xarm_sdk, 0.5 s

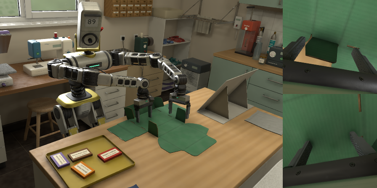R 500 74 16, 18 0 -98, 2 -100 0, 90. L 618 241 39, 14 -6 -99, -99 -3 -14, 110. Base. Camera 1402 -932 756, -63 67 -40, 70 71 8
right.set_servo_cartesian([499.8, 74.1, 16.2, -180.0, -10.4, 0.9])
right.set_gripper_position(695)
left.set_servo_cartesian([618.3, 241.4, 39.0, -171.8, -3.9, -88.8])
left.set_gripper_position(850)
base.move(0.0, 0.0, 0.0)

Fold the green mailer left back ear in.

right.set_servo_cartesian([499.9, 74.0, 3.3, -179.8, -10.0, 1.1])
left.set_servo_cartesian([608.9, 240.6, 45.0, -172.8, -4.0, -89.1])
